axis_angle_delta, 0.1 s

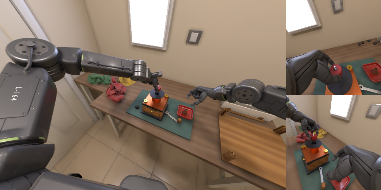R 497 -169 217, -12 49 -86, 97 26 1, 23, tips 13 15 104, 13 64 105, 5 37 63, -9 34 55, -18 33 50. L 566 5 220, 0 -43 -90, -100 0 0, 17, tips 13 -18 104, 13 -59 105, 6 -37 53, -9 -36 47, -18 -35 43. Base. Camera 134 13 577, 70 13 -70, 18 -98 0

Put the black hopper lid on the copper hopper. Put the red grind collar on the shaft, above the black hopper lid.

right position: -0.4 -0.3 -5.1; rotation: -0.22 -0.03 0.98 6.5; gripper: 2.3; thumb: 0.0 0.0 0.0; index: 0.0 0.0 0.0; middle: 0.0 0.0 -0.1; ring: 0.0 0.0 0.0; little: 0.1 0.0 -0.1
left position: 0.1 0.0 -1.4; gripper: 0.2; thumb: 0.2 -1.3 -0.3; index: 0.1 1.3 -0.3; middle: 0.0 0.0 0.0; ring: 0.0 0.0 0.0; little: 0.0 0.0 0.0
base: 0.0 0.0 0.0
